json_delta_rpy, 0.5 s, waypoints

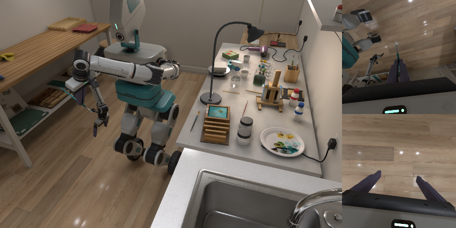R 49 -427 345, 0 -34 -94, -100 0 0, 128. L 506 -7 1028, -10 -41 -91, 99 -7 -8, 6. Base. Camera 1166 796 1651, -71 -36 -60, -43 90 -2

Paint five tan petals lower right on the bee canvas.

{"right": {"position": {"x": -0.1, "y": 0.0, "z": -0.1}}, "left": {"position": {"x": -0.3, "y": -0.2, "z": 0.2}, "rotation": {"roll": 0.0, "pitch": -0.1, "yaw": 0.0}, "grip": 0.00}, "base": {"forward": 72.1, "left": -1.2, "turn_left": -2.6}}
